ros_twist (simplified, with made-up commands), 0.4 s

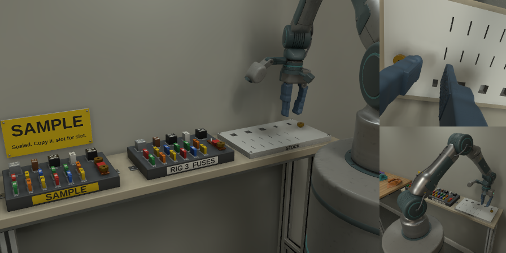R 542 -290 68, 2 7 -100, 28 96 8, 31. Base. Camera -322 745 489, 76 -56 -34, -59 -80 -2

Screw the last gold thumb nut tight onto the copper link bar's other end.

twist: {linear: {x: 0.005, y: -0.121, z: -0.074}, angular: {x: -0.03, y: 0.01, z: 0.18}}
gripper: {position: 0.031}
cmd_vel: {linear: {x: 0.000, y: 0.000}, angular: {z: 0.000}}
